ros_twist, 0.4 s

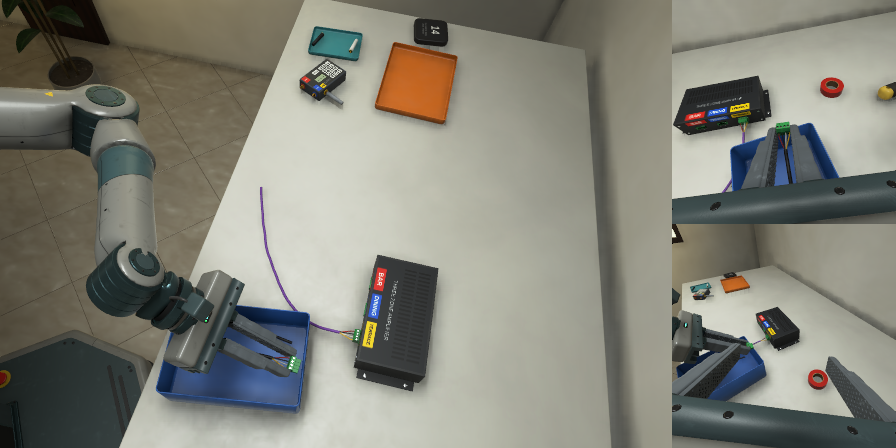R 506 -394 254, 78 38 -51, 34 -93 -16, 128. L 597 -217 115, 57 -49 -66, -65 -76 0, 19. Camera 559 -392 835, 25 43 -87, 91 -42 6

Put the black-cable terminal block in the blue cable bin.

right_twist: {linear: {x: 0.000, y: 0.000, z: 0.000}, angular: {x: 0.00, y: 0.00, z: 0.00}}
right_gripper: {position: 0.128}
left_twist: {linear: {x: -0.013, y: -0.003, z: -0.099}, angular: {x: 0.21, y: 0.25, z: 0.00}}
left_gripper: {position: 0.000}
